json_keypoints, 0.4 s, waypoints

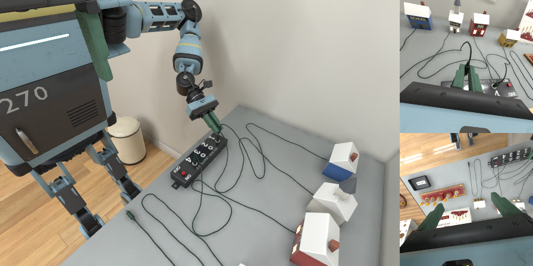R 427 -65 1284, 0 1 -100, 0 100 1, 110. L 399 339 942, 87 -20 -45, -23 -97 -1, 11. Base. Camera 662 -116 1390, -44 59 -67, 79 61 2
{"right": {"points": [427.0, -66.0, 1404.3, 427.0, -130.4, 1284.0, 427.1, -0.4, 1284.6]}, "left": {"points": [295.1, 362.9, 996.3, 396.0, 324.2, 941.9, 403.0, 354.1, 942.2]}, "base": [0.0, 0.0, 0.000]}

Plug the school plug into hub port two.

{"right": {"points": [427.1, -65.9, 1404.2, 427.1, -130.3, 1283.9, 427.2, -0.3, 1284.5]}, "left": {"points": [276.3, 361.2, 938.6, 383.0, 314.5, 907.8, 389.5, 333.9, 907.9]}}
